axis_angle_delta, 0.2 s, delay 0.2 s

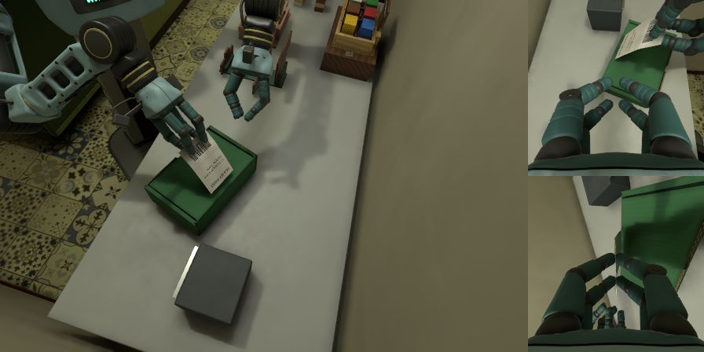R 586 -63 172, 69 20 -69, -66 -19 -72, 0, tips 19 -7 131, 19 6 131, -19 7 130, -19 -7 131. L 575 70 164, 42 -53 -74, -78 -62 0, 8, tips 19 12 131, 19 -12 131, -19 -12 131, -19 12 131. Base. Camera 921 -195 653, -35 36 -87, 62 78 7

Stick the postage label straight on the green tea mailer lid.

right position: -0.2 0.0 -1.4; rotation: -0.79 -0.12 -0.60 0.1; thumb: 0.0 0.4 -0.2; index: 0.0 -0.6 -0.3; middle: 0.0 -0.3 -0.1; ring: 0.0 0.5 -0.2
left position: 0.0 0.0 0.0; gripper: 0.8; thumb: 0.0 0.1 -0.1; index: 0.0 0.0 0.0; middle: 0.0 0.0 0.0; ring: 0.0 0.0 0.0
